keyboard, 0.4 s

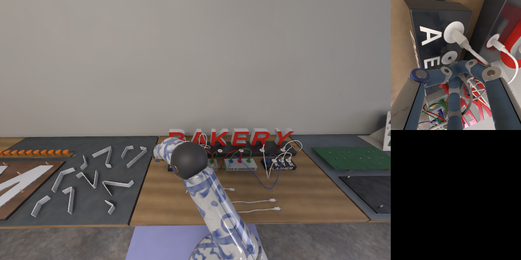R -107 645 583, 27 80 53, 30 -60 75, 2, tips 0 -4 142, 11 3 146, -11 3 146. Base. Camera 716, 0 58 82, 100 0 0

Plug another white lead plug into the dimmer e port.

> f7 z11
